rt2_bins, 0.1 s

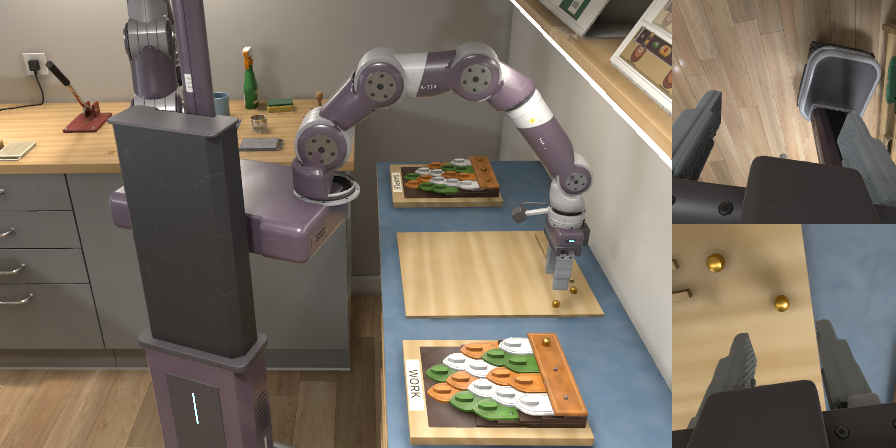R 190 -631 82, -1 1 -100, -93 -36 0, 50. L 365 377 263, 0 0 -100, 0 -100 0, 94. Base. Camera -1065 -698 849, 81 35 -47, 39 -92 -3

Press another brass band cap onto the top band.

0 129 128 122 128 128 128 120 128 128 128 128 128 128 0 128 128 128
